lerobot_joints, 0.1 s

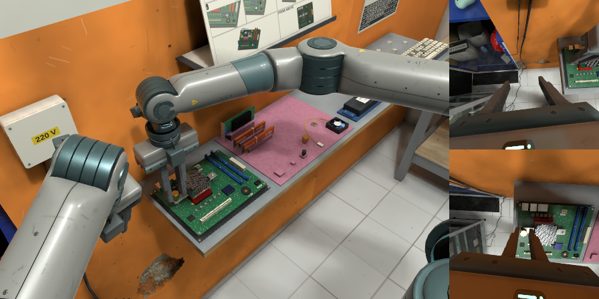R joints 88 -13 -89 58 -92 90 77, 618 203 908, 0 -1 -100, -9 -100 1, 25. L joints 90 75 -78 127 -101 87 56, 539 412 1009, 37 2 -93, 8 -100 1, 79. Torso joints 669. Base. Camera 122 486 1533, 56 -50 -66, -68 -73 -2
{"right_j1.pos": 88.0, "right_j2.pos": -13.5, "right_j3.pos": -89.3, "right_j4.pos": 58.5, "right_j5.pos": -92.5, "right_j6.pos": 90.3, "right_j7.pos": 77.2, "right_grip.pos": 20, "left_j1.pos": 89.8, "left_j2.pos": 75.3, "left_j3.pos": -77.7, "left_j4.pos": 126.9, "left_j5.pos": -100.8, "left_j6.pos": 86.9, "left_j7.pos": 55.9, "left_grip.pos": 62, "t1.pos": 669.4, "forward.pos": 0.0, "left.pos": 0.0, "turn_left.pos": 0.0}

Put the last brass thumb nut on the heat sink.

{"right_j1.pos": 89.8, "right_j2.pos": -11.5, "right_j3.pos": -88.6, "right_j4.pos": 63.7, "right_j5.pos": -92.2, "right_j6.pos": 90.9, "right_j7.pos": 75.2, "right_grip.pos": 20, "left_j1.pos": 89.8, "left_j2.pos": 75.3, "left_j3.pos": -77.7, "left_j4.pos": 126.9, "left_j5.pos": -100.8, "left_j6.pos": 87.0, "left_j7.pos": 55.9, "left_grip.pos": 62, "t1.pos": 669.4, "forward.pos": 0.1, "left.pos": 0.0, "turn_left.pos": 0.0}
